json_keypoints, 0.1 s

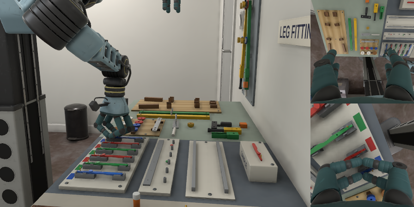R 279 -138 10, -5 -8 -100, -87 49 0, 0, tips 19 -7 108, 19 7 108, -19 8 109, -19 -8 109. L 434 126 409, 0 0 -100, 0 -100 0, 112, tips 19 66 131, 19 -66 131, -19 -66 131, -19 66 131. Base. Camera 515 -957 316, -13 97 -23, 99 13 -1
{"right": {"points": [284.4, -129.0, 129.6, 287.7, -142.9, 10.0, 270.2, -133.2, 10.1], "thumb": [18.6, -6.8, 108.4], "index": [18.6, 7.0, 108.2], "middle": [-18.6, 8.0, 108.9], "ring": [-18.6, -7.6, 108.9]}, "left": {"points": [434.3, 125.4, 528.8, 434.1, 59.7, 408.8, 434.1, 191.4, 408.9], "thumb": [18.6, 66.1, 131.0], "index": [18.6, -66.1, 131.0], "middle": [-18.6, -66.1, 131.0], "ring": [-18.6, 66.1, 131.0]}, "base": [0.0, 0.0, 0.000]}

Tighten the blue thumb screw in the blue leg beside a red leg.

{"right": {"points": [281.1, -125.7, 129.1, 277.0, -139.4, 9.6, 266.5, -122.4, 9.6], "thumb": [18.6, -5.6, 107.8], "index": [18.6, 5.2, 107.7], "middle": [-18.6, 5.5, 107.2], "ring": [-18.6, -5.2, 107.2]}, "left": {"points": [434.3, 125.3, 528.8, 434.2, 59.7, 408.7, 434.2, 191.4, 409.0]}, "base": [-0.1, 0.0, 0.000]}
